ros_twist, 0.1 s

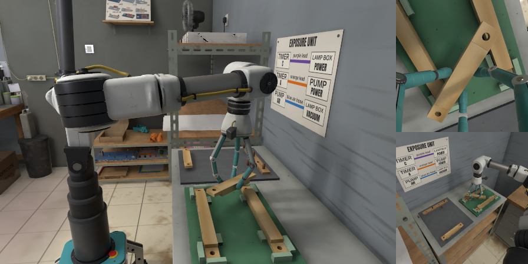R 488 -476 959, -3 1 -100, -44 90 3, 37, tips 0 -25 200, 21 14 202, -21 14 202. Base. Camera 229 -1053 1307, 25 92 -30, 96 -26 1

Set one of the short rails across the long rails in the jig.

twist: {linear: {x: -0.046, y: -0.206, z: 0.001}, angular: {x: 0.00, y: 0.03, z: -0.73}}
gripper: {position: 0.022}
thumb: {thumb_x: 0.000, thumb_y: 0.000, thumb_z: 0.000}
index: {index_x: 0.000, index_y: 0.000, index_z: 0.000}
middle: {middle_x: 0.000, middle_y: 0.000, middle_z: 0.000}
cmd_vel: {linear: {x: 0.000, y: 0.000}, angular: {z: 0.00}}
